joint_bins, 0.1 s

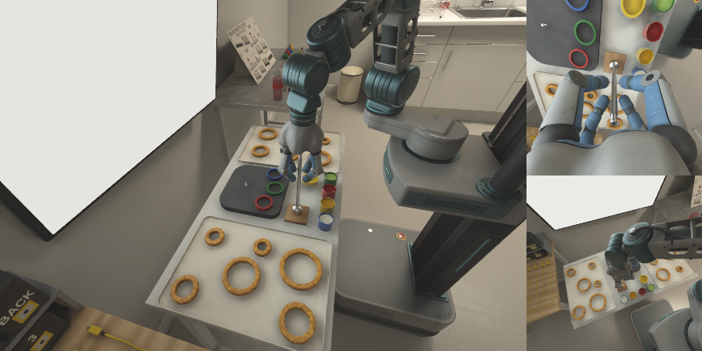R joints 26 -80 15 107 0 57 -91, 422 226 190, 0 0 -100, -82 57 0, 31, tips 0 -25 157, 25 0 157, 0 25 157, -25 0 157. Torso joints 581. Base. Camera 351 716 632, 25 -69 -67, -96 -29 -6

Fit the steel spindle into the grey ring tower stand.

128 128 128 128 128 128 128 31 128 128 128 128 128 128 128 128 128 128 128 128 128 128 128 128
